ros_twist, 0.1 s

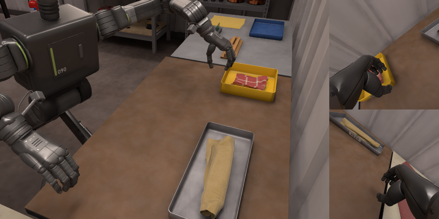R 451 -309 97, 13 5 -99, 97 22 14, 38, tips 15 20 124, 21 73 126, 4 73 125, -12 74 122, -28 75 110. L 514 384 136, 7 2 -100, -96 -26 -7, 45, tips 15 -17 124, 21 -76 125, 4 -77 125, -12 -77 121, -28 -80 109. Base. Camera 898 -500 607, -48 65 -59, 80 59 0

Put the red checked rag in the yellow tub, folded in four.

finished: true
